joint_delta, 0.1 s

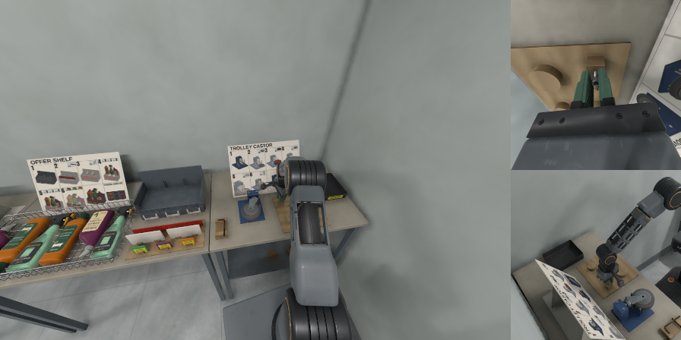R joints 19 51 81 0 48 -109, 572 -175 889, 0 0 -100, 100 2 0, 12. Torso joints 543. Base. Camera 22 141 1582, 74 -23 -63, -30 -96 0

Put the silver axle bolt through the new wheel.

R500495501500504500496 B500500500
